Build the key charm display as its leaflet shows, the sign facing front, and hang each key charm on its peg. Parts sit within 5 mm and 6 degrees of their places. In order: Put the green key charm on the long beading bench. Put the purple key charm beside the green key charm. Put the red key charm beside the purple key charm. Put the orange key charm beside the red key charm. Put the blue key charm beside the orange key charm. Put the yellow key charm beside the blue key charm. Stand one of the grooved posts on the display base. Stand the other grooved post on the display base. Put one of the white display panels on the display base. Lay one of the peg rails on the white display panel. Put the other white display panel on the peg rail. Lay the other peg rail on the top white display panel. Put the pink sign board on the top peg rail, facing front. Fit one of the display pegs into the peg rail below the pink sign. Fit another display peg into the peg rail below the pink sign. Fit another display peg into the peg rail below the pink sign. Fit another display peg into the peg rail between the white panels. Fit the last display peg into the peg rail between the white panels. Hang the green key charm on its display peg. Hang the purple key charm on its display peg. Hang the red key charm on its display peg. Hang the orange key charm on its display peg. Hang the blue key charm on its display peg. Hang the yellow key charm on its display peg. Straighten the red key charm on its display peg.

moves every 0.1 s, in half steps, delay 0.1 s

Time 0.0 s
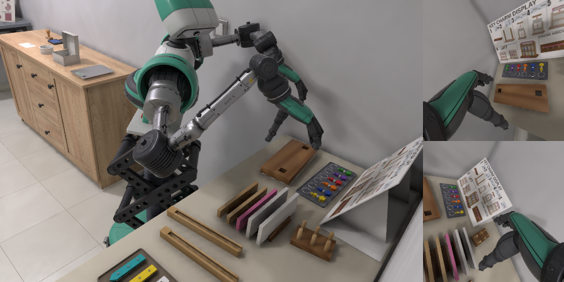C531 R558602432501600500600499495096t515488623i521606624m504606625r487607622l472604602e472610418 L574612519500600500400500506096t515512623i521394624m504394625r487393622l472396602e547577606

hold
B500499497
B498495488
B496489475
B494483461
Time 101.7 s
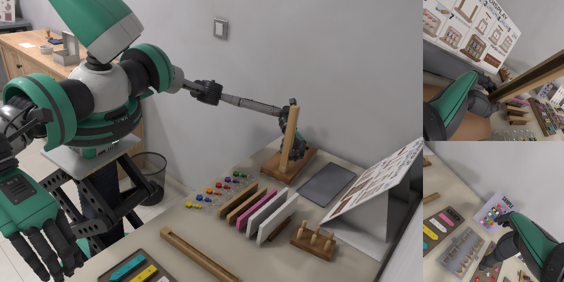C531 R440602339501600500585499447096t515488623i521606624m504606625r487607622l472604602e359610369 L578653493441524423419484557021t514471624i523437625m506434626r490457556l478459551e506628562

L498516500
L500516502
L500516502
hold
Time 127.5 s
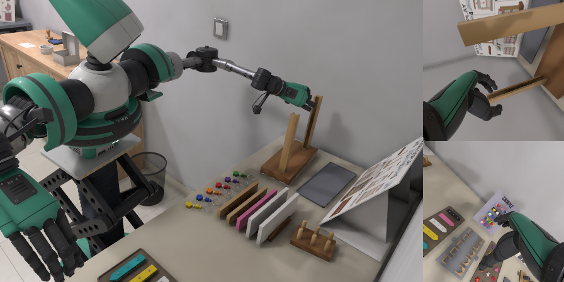C531 R440602339501600500584499447096t515488623i521606624m504606625r487607622l472604602e359610369 L591613525553555564424499565037t515479624i524427625m506427625r491460566l479461560e501597580

L455368498470500528500
L460380485470502528500
L467400468468502531500e549492447
L478426443464500533500e560492427
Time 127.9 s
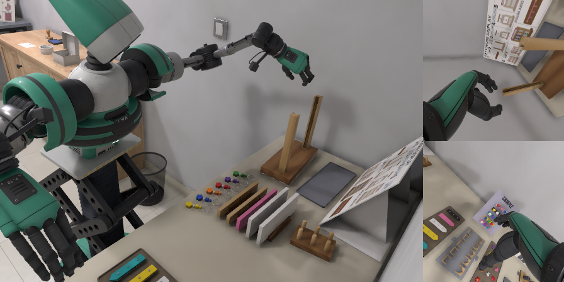C531 R440602339501600500584499447096t515488623i521606624m504606625r487607622l472604602e359610369 L582590522541577549425497566037t515479624i524427625m507427625r490460566l479461560e506595575

L487452419465500535500e561490417
L492486400466502533500
L494512388468502531500
L490538386473500526500
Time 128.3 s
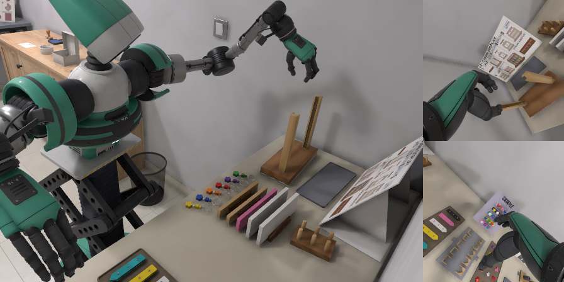C531 R441602339501600500585499447096t515488623i521606624m504606625r487607622l472604602e359610369 L579585502521594528427496568037t515479624i524427625m507427625r491460566l479461560e517594559

L484556389478500519500
L481570396484500512500
L478580400487500510500
L476586402491500507500
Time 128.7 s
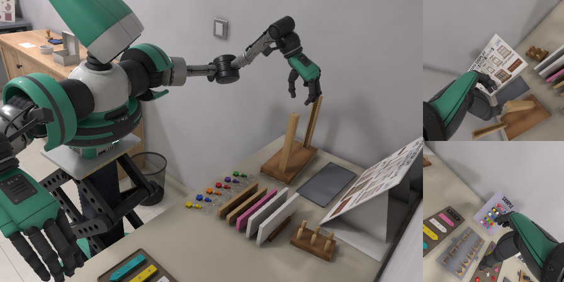C531 R441602339501600499585499447096t515488623i521606624m504606625r487607622l472604602e359610369 L575599480510598516427496569037t515479624i524427625m507427625r490460566l479461560e521600549

L474588401493502507500
L474588401493502507500
L474588401491500507500e504534459
L474588403491500505500
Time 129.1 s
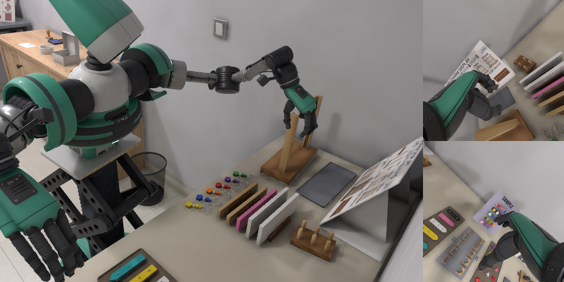C531 R441602339501600500584499447096t515488623i521606624m504606625r487607622l472604602e359610369 L569617460505599512428496569037t515479624i524427625m507427625r490460566l479461560e522608541

L474586403491500505500
L476588402491502507500
L476588402491502507500
L478588412493500505500
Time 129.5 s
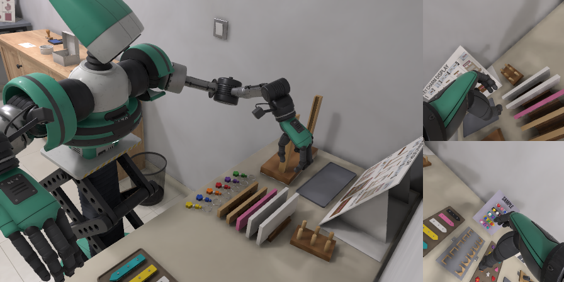C531 R441602339501600499584499447096t515488623i521606624m504606625r487607622l472604602e359610369 L564635440500600506429496570037t515479624i524427625m507427625r490460566l479461560e522615530

L480584426492500503500
L486574445494500503500
L491562463496500503500
L495544478
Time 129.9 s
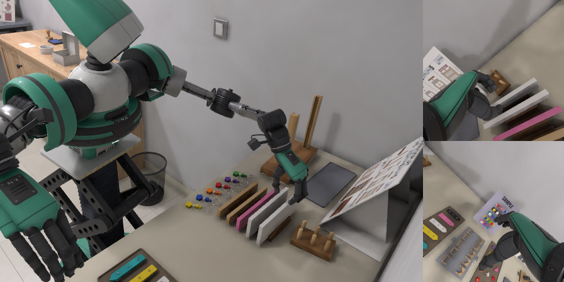C531 R441602339501600500585499447096t515488623i521606624m504606625r487607622l472604602e359610369 L561650427497600502429496570037t515479624i524427625m507427625r490460566l479461560e520622522

L497530492
L500514500
hold
hold
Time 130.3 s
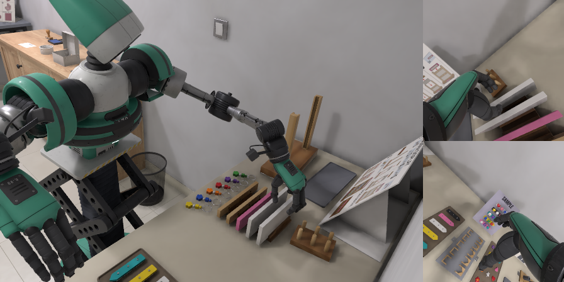C531 R441602339501600500585499447096t515488623i521606624m504606625r487607622l472604602e359610369 L561654426497600502429496570037t515479624i524427625m507427625r490460566l479461560e519624522

hold
L498504502
L497512505500500502500
L497524506
L499530506e497506510
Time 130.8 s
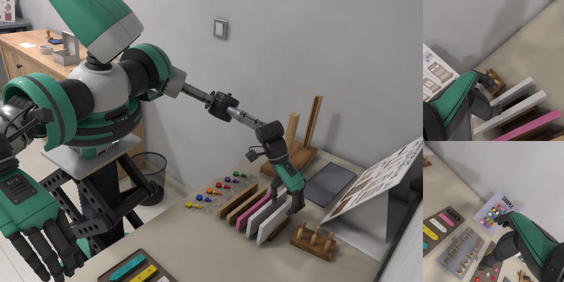C531 R441602339501600500585499447096t515488623i521606624m504606625r487607622l472604602e359610369 L560656427496600502429496570037t515479624i524427625m507427625r490460566l479461560e518625523

L499528504e499504508
L500518502
L498510500
hold
